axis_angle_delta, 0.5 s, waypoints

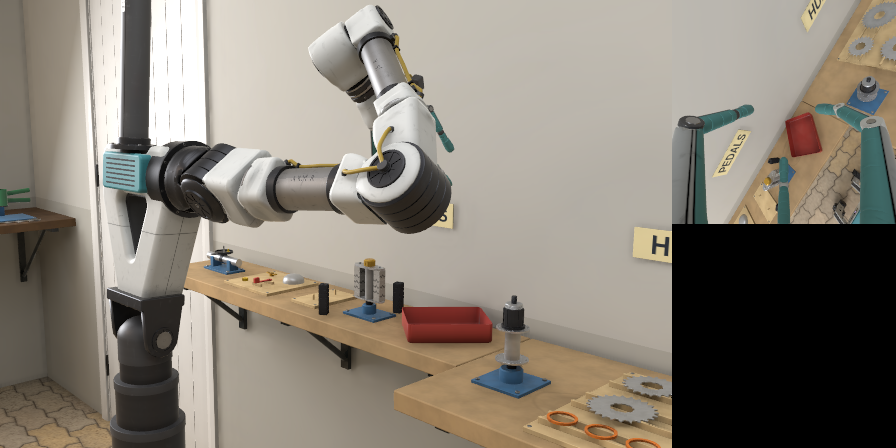R 396 -383 349, 68 -20 -70, -72 2 -70, 107, tips 0 -59 200, 53 30 200, -53 30 200. Camera -689 -1216 469, 70 70 -16, 71 -71 0

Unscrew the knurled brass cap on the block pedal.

position: 5.6 8.1 -2.9; rotation: 0.92 0.07 -0.39 51.1; gripper: 6.4; thumb: 0.0 2.3 0.0; index: -2.0 -1.1 0.0; middle: 2.0 -1.1 0.0
